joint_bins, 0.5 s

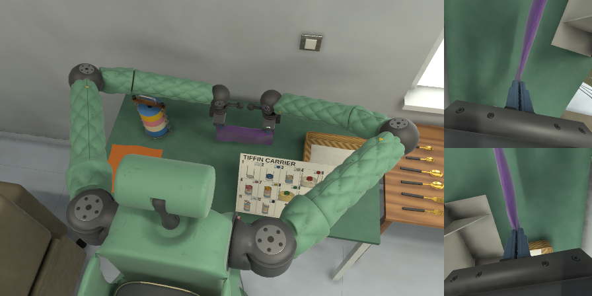R joints 90 43 -112 108 -98 68 -26, 726 -180 218, 1 0 -100, 100 4 1, 2. L joints 89 29 -111 104 83 -70 -11, 718 27 217, 0 1 -100, -100 -5 0, 2. Torso joints 887. Base. Camera -232 -228 1672, 49 14 -86, 19 -98 -5

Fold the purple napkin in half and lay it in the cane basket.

131 155 124 130 129 125 104 7 125 99 132 111 131 127 138 11 129 128 128 128
